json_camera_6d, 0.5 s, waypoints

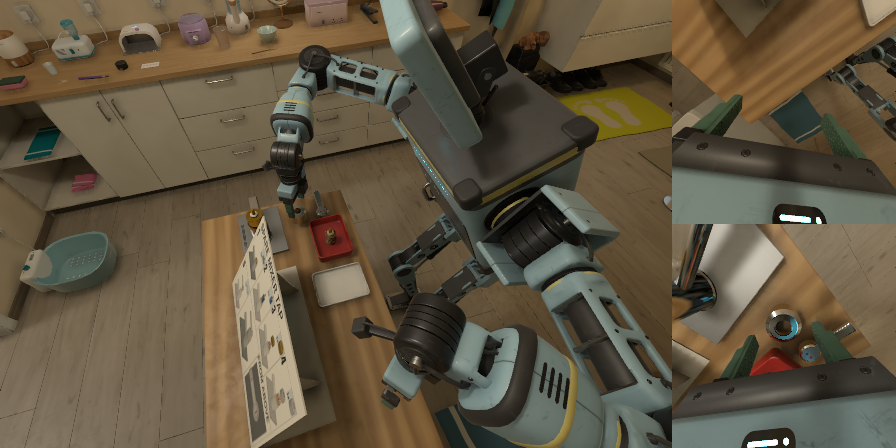R -129 -63 998, 3 59 80, 28 -78 57, 76. L 121 255 537, 3 60 80, 57 -67 48, 110. Base. Camera 825, -3 -60 -80
{"right": {"position": [-0.129, -0.063, 0.998], "rotation": [-0.960, -0.207, 0.187, 0.278, -0.777, 0.565], "gripper": 0.076}, "left": {"position": [0.121, 0.255, 0.537], "rotation": [-0.822, -0.437, 0.364, 0.568, -0.669, 0.479], "gripper": 0.110}, "base": [0.000, 0.000, 0.000]}

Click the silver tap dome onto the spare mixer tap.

{"right": {"position": [-0.128, -0.033, 1.038], "rotation": [-0.960, -0.207, 0.188, 0.278, -0.776, 0.566], "gripper": 0.076}, "left": {"position": [0.120, 0.255, 0.537], "rotation": [-0.823, -0.437, 0.364, 0.568, -0.669, 0.480], "gripper": 0.110}, "base": [0.000, 0.000, 0.000]}
